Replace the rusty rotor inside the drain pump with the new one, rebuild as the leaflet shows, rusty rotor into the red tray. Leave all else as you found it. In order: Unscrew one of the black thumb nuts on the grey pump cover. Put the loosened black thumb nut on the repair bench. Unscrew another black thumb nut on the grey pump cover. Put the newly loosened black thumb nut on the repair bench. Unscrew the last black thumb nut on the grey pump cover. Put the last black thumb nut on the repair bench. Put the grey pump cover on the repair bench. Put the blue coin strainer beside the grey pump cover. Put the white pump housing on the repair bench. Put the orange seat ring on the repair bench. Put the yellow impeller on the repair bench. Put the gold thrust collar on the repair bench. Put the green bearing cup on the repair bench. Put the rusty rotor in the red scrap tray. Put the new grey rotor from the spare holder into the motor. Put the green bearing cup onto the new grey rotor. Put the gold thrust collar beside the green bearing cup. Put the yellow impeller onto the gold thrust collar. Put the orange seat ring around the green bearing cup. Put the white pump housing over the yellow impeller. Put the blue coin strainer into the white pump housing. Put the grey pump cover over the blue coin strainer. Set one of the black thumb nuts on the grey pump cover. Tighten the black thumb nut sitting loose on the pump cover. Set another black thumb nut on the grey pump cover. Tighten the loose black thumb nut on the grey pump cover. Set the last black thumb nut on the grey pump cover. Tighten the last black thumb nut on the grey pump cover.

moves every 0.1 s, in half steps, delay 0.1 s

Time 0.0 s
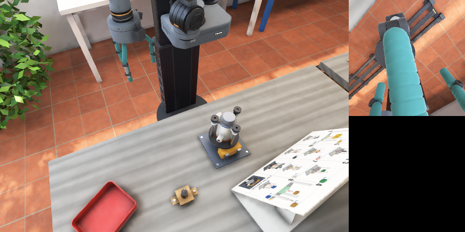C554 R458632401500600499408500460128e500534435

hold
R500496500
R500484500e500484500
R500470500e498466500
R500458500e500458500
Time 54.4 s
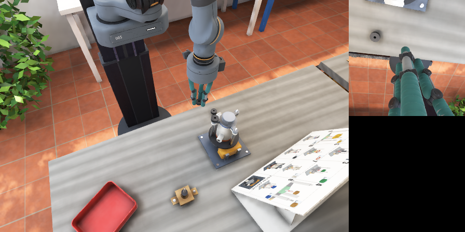C554 R518659378499600500475500403024e507528389

R500598500
R500582498
R502562498
R502536500
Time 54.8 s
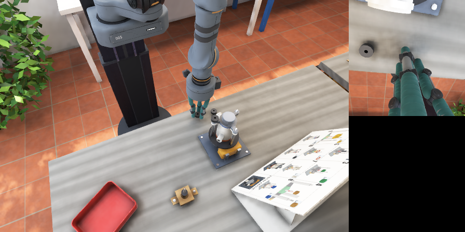C554 R518678377500600500475500403024e514545381

R500516500500500500500
hold
R500504500
hold
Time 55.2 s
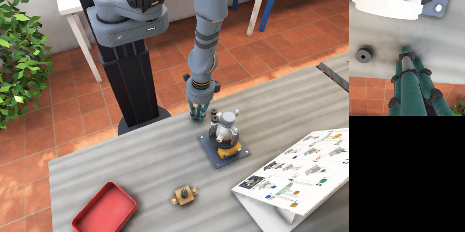C554 R518679378500600500475500403024e515547380

hold
R500504500500500500510
hold
hold
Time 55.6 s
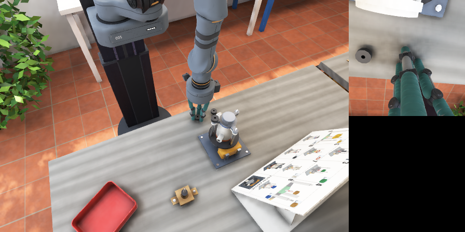C554 R518680378500600500475499403033e515547380

hold
R500482500502502500500
R500454500500504500500
R500430498500510500500
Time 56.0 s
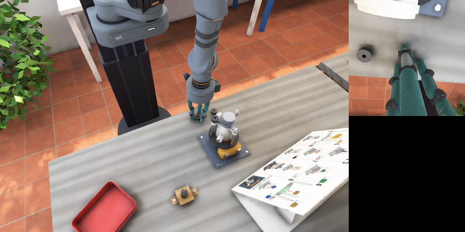C554 R518675377500600500474500403034e513542382

R500414498500516500500
R502404494500520500500
R502402488500524502500
R504404484502524502500
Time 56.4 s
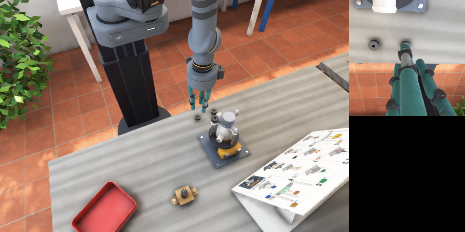C554 R519652376500600499458499409034e505525391

R508406476502526500500
R512412464500526500500
R516420452500528502500
R523436436502528502500
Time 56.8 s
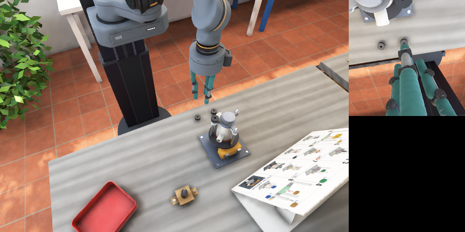C554 R521635369500600499443500418034e496516398

R529458420502526500500
R529488416500526500500
R527516420500524500500
R521536442498518500500
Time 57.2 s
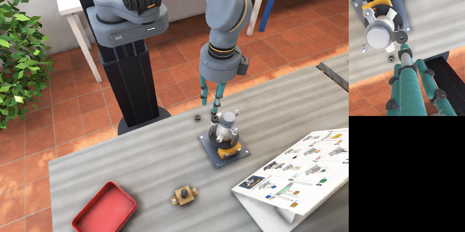C554 R527631352500600501428500431034e498522388

R512546474
R504540496498502498500
R500524500
R500512500
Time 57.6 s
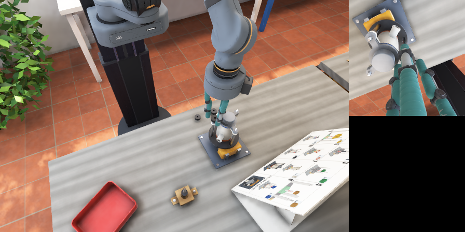C554 R529639348500600500425500434034e501528384

R500504500
hold
hold
R500500500500500500481
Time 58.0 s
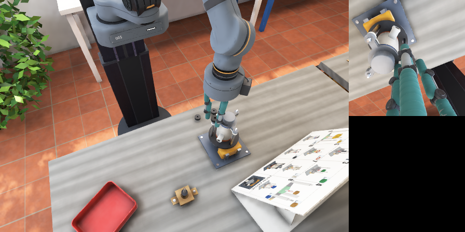C554 R529640348500600500425500434034e501528384

hold
hold
hold
hold
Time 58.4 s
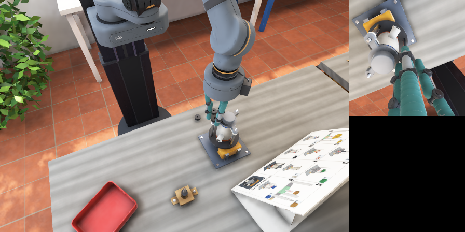C554 R529640348500600500425500434025e501528384

hold
hold
hold
R502500500500476500500
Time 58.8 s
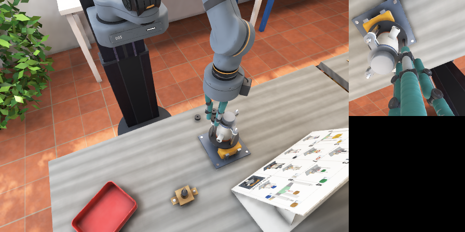C554 R529640348500600500425500434024e501528384

R502500500500432500500
R502500502500402500500
R502500502500394500500
R502500502500416500500
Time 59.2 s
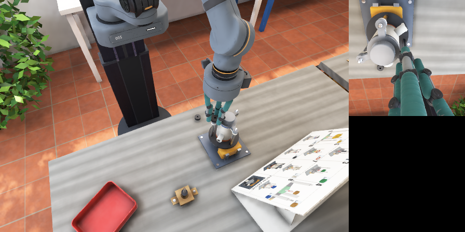C554 R529640348500600500480500402024e500527382

R502500502500460500500
hold
hold
R502500502500502500510
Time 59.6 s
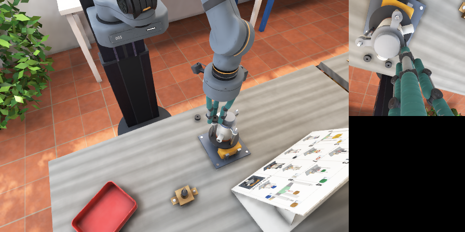C554 R529640348500600500498500400024e499527382

R502500502500502500508
hold
hold
R498498500500502500500
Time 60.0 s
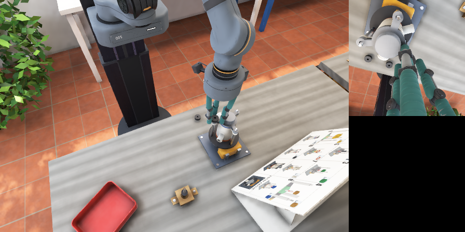C554 R529640348500600500497500400032e500527382

R498490500500516500500
R500482500500530500500
R500480498500538500500
R500482502500538500480
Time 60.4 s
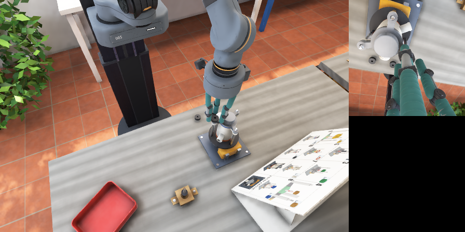C554 R529636348500600500478500402032e499526384

R506490514500538500500
R512498526500534502500
R512502528500522502500
R510504524
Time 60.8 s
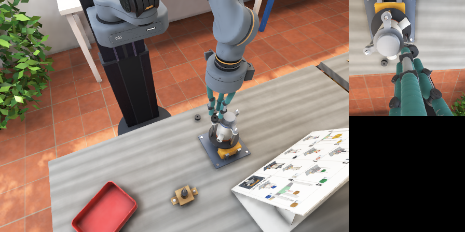C554 R531635353500600500456500410013e500524387

R506502512
R502500504
hold
R500500500500498500488
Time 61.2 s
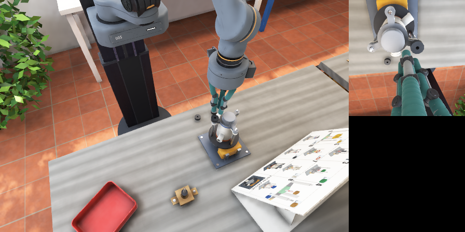C554 R532636355500600500455500411012e501524388

hold
hold
hold
R500504500
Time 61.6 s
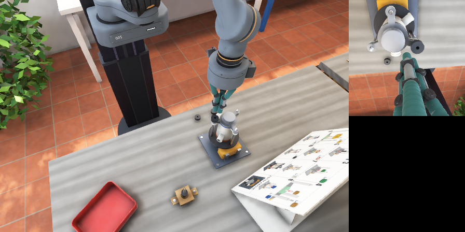C554 R532636354500600500456500410003e501524388

R500516502
R500526500
R498520494
R494510492
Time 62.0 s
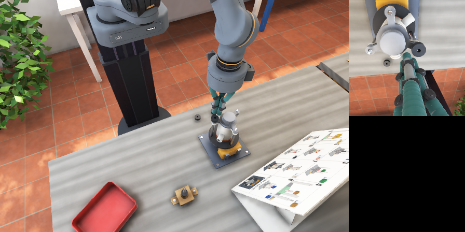C554 R531640354499600500456500410002e502526387

R482504500e492496502
R468500506e486490508
R460500496500502500500
R464500478
